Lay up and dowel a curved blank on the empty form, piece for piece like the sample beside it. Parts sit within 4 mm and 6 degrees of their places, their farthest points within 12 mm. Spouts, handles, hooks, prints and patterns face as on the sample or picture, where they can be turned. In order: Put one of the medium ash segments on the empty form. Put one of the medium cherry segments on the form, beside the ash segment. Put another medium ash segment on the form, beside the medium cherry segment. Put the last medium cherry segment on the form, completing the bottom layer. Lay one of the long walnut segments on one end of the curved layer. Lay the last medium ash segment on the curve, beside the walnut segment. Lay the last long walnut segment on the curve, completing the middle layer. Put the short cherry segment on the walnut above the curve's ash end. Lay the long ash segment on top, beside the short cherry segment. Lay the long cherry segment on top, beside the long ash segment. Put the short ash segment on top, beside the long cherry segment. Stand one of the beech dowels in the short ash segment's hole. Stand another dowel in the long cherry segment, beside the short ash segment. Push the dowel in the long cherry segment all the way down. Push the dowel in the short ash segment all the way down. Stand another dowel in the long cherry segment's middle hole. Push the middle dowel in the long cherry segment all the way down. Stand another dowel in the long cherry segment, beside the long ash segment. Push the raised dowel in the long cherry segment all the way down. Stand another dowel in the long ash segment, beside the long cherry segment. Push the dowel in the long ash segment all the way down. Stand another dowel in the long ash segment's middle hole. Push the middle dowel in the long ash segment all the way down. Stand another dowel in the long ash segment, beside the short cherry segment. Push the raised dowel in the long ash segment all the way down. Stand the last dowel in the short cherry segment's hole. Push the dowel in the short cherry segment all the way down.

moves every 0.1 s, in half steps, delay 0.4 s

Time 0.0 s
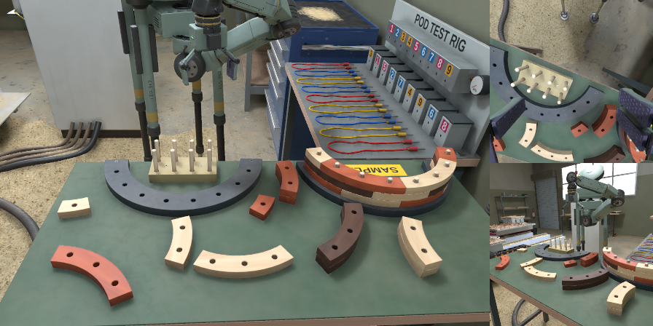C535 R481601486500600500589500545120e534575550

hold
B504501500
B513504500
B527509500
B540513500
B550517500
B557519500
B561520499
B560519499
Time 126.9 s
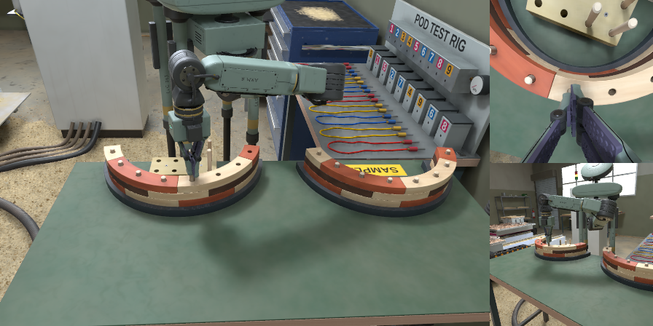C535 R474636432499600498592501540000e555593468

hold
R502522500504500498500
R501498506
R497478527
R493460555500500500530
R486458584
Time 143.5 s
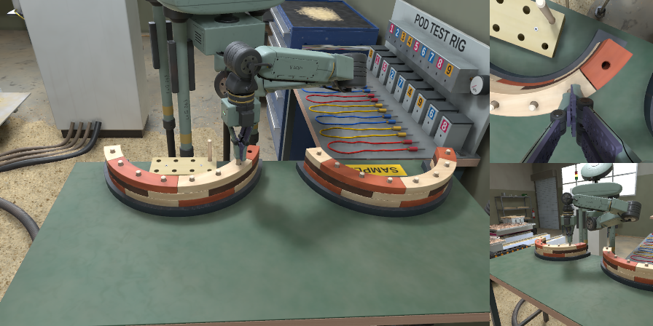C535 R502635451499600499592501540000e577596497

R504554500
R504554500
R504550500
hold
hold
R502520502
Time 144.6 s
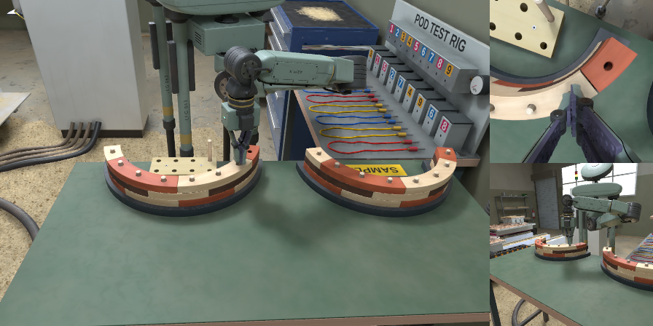C535 R502638451500600500592501540000e578597497

R428492583e474454483
R434506574502500502500e474460483
R456520550e482478486
R475526527
R490520513
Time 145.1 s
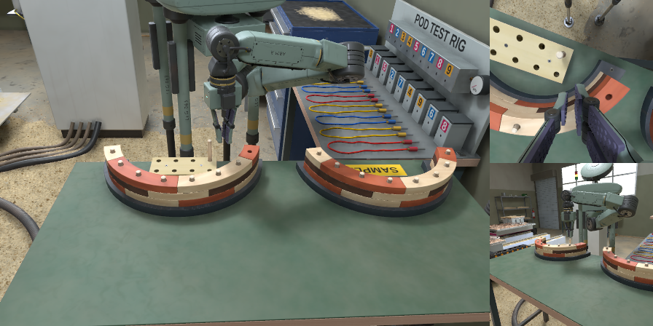C535 R487630468501600499592500540019e572586494

hold
R498502500
hold
R500504498
R500520500
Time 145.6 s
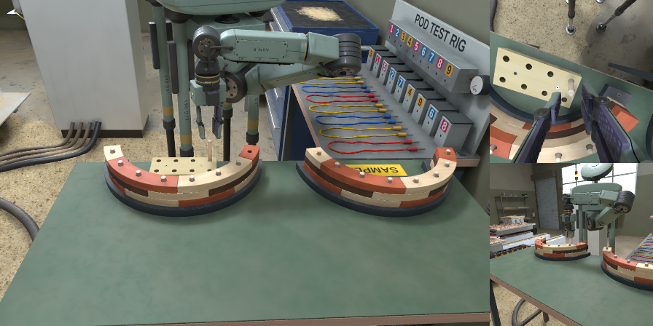C535 R481634475500600500592500540030e569583491

R500536500
R500538500
R500532500500500500470
R500520500
hold
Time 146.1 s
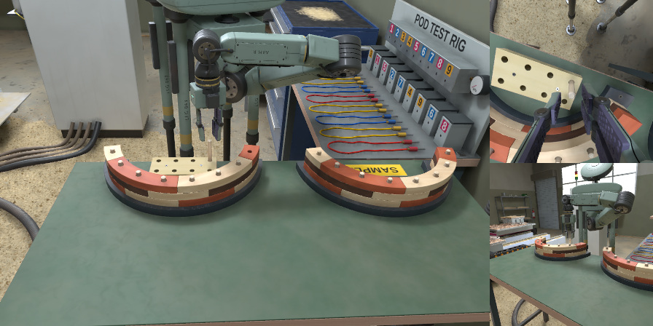C535 R481638475500600500592500540030e569584491

hold
hold
hold
hold
hold
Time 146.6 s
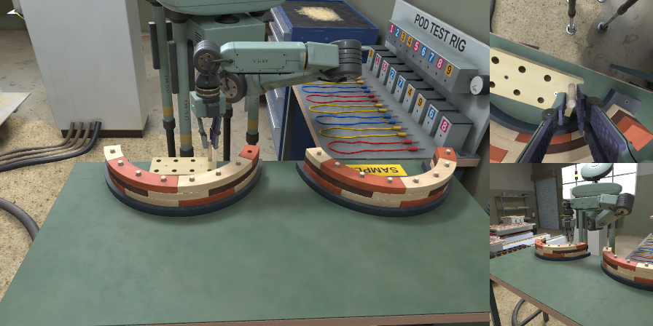C535 R481642475500600500592500540010e570586490

R500496500
R500470500
R502440498
R519412494
R543400487e515490537
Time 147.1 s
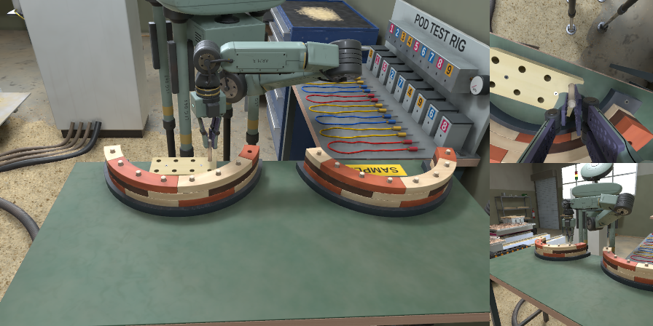C535 R481642475500600500592500540009e570586490

R572410479e530510549
R591432471e535522554
R599456468e535514574
R589480473e526498581
R570502479e519492574
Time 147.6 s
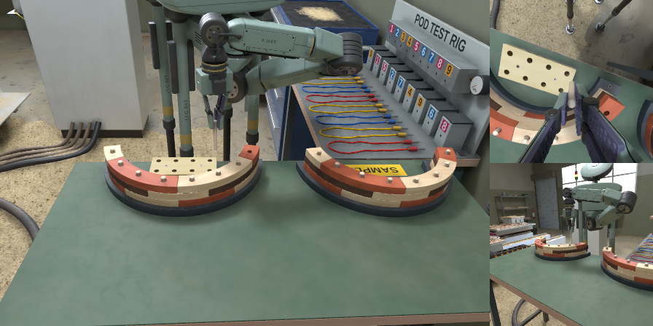C535 R489621473499600500592501540009e573584497

R545516487e513502545
R521516493e506504519
R508508497
R502502500
hold
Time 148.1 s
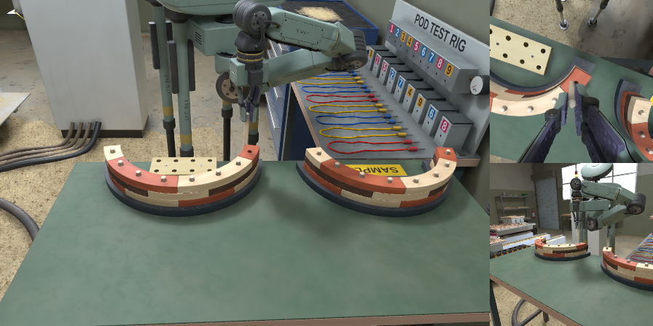C535 R508617466499600500592500540009e579586514

R500502500
R500516500
R500530500
R500536500
R500536500
R500536500
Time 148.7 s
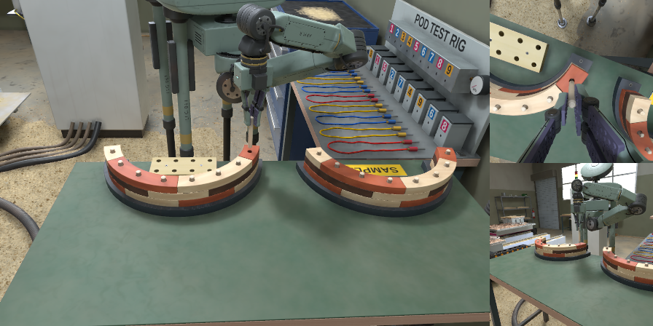C535 R509619466500600500592500540009e580587514

R500536500
R500536500
R500538500
R500544500
R500544500
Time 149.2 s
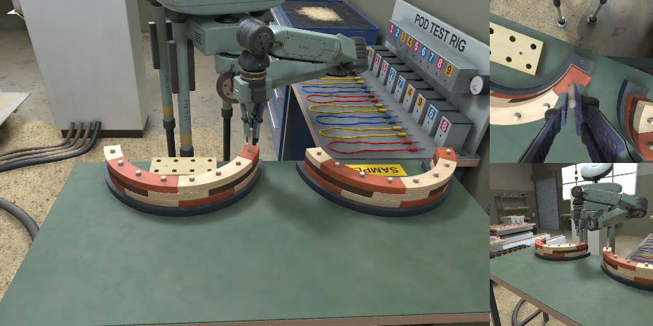C535 R509628466500600500592500540009e582592514

R498540500
R498534500500500500513
R500522500
Re500502504
R500500500
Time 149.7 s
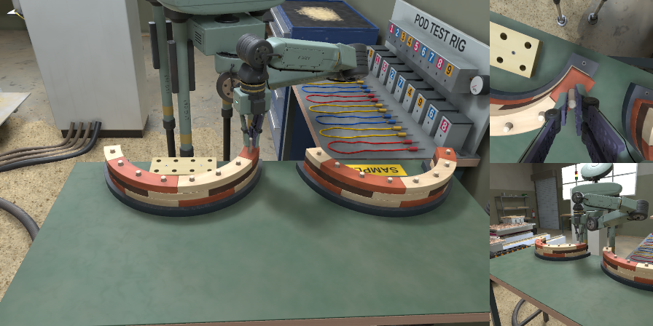C535 R509636466500600500592500540009e583596514

hold
hold
R502462500
R504430502500500500478
R502444502
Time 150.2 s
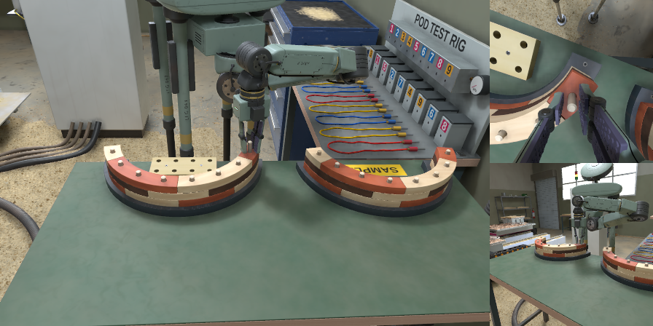C535 R509639466500600500592500540022e583597515

R500480500
hold
hold
hold
R500502500
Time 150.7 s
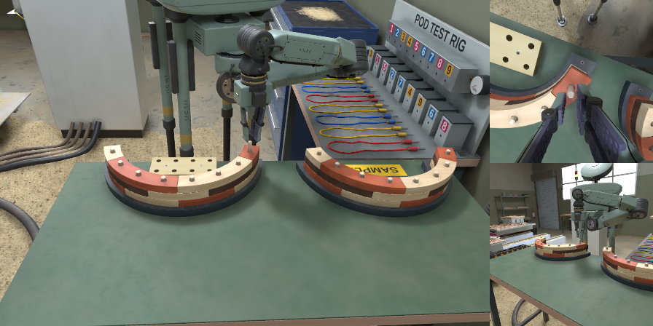C535 R510629466500600500592500540008e582593515

R500512500
R500524500
R502532500
R502534500
R500540500e504514503
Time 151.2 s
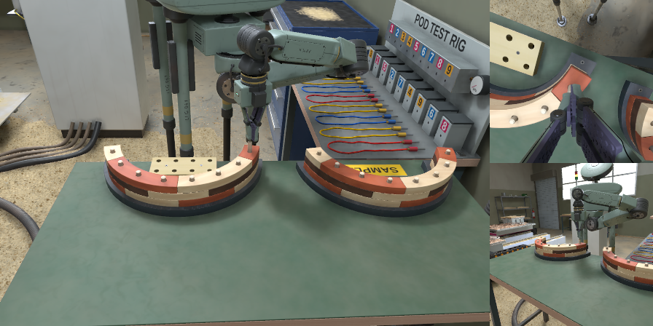C535 R510630466500600500592500540000e582593515

R500542500e507516505
R502536500e504514503
R502530500e502512500
Re502508500
hold
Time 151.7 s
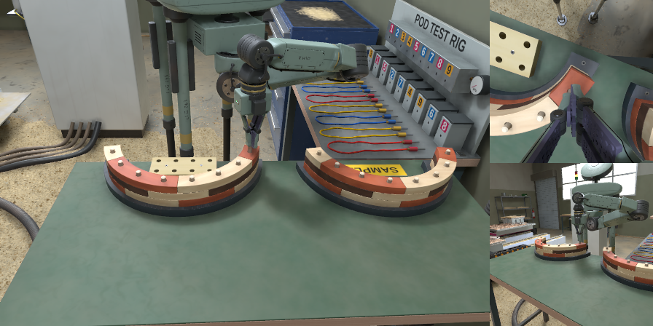C535 R510636466500600499592501540000e583596515

hold
R502526500
R502530500
R502534500
R502534500
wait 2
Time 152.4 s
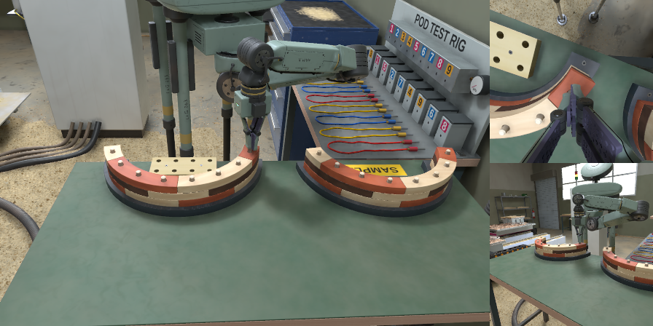C535 R510637466500600499592501540000e584597515

R500504500
R500474500502502498540
R500432500502500500540
R500400502500500500540
R498398502500500500540e482446500
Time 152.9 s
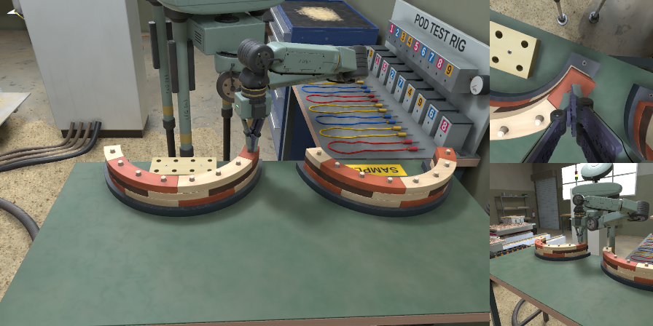C535 R510638466500600500592500540000e583597515

R500410500500500500540e480450500
R500430500500500500540
R500448500500500500540
R500472500502500500540
R500490500502500500540
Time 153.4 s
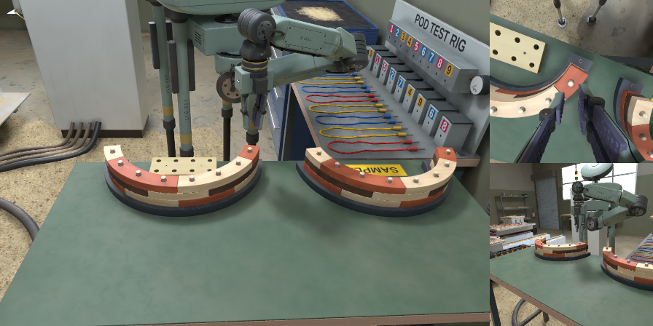C535 R510616466500600500592500540029e580586515

R500500500500500500540
R500500500500500500540
R500500500500500500540
R500500500500500500537
hold
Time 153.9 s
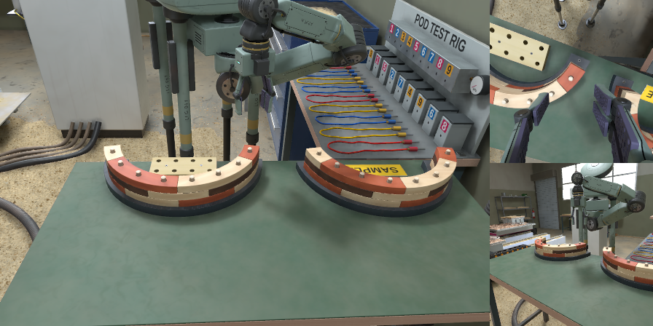C535 R510609466500600500592500540074e578583514

hold
hold
hold
hold
hold
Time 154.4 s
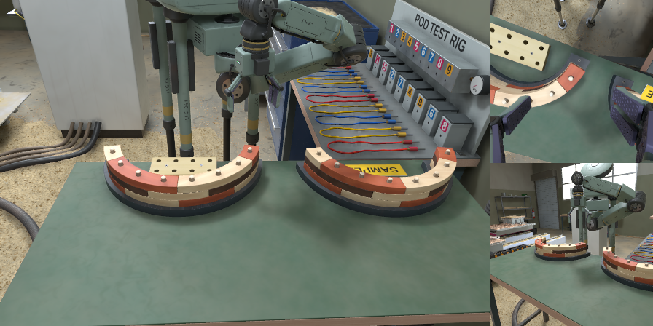C535 R510609466500600500592500540118e578583514

hold
hold
hold
hold
hold
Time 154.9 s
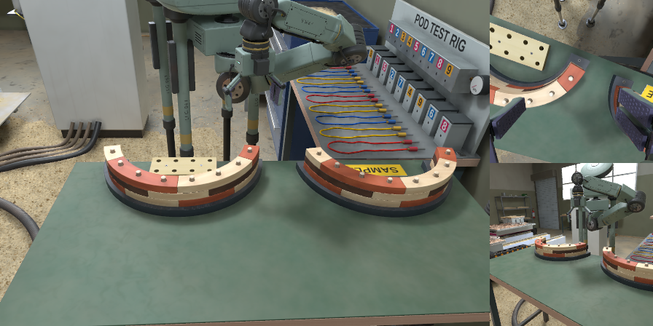C535 R510609466500600500592500540120e578583514

hold
hold
hold
hold
hold
